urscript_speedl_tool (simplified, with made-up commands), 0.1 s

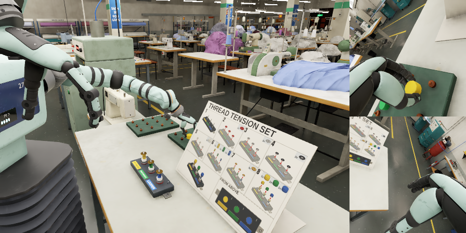R -154 112 293, 0 100 0, 99 0 -15, 81, tips 13 -10 103, 18 89 104, 3 90 105. L 64 481 980, 3 100 0, -100 3 1, 20, tips 12 -22 104, 20 -54 105, 5 -54 105. Base. Camera 1336, 0 37 93, 100 1 0

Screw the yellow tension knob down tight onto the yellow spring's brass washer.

right: speedl(in_tool([0.000, 0.000, 0.000, 0.00, 0.00, 0.00]), a=5)
right: rq_move(0)
right: set_thumb([0.000, 0.000, 0.000])
right: set_index([0.000, 0.000, 0.000])
right: set_middle([0.000, 0.000, 0.000])
left: speedl(in_tool([0.105, 0.101, -0.154, 0.00, 0.00, 0.00]), a=5)
left: rq_move(240)
left: set_thumb([0.000, 0.000, 0.000])
left: set_index([0.000, 0.000, 0.000])
left: set_middle([0.000, 0.000, 0.000])
set_base([0.000, 0.000, 0.00])
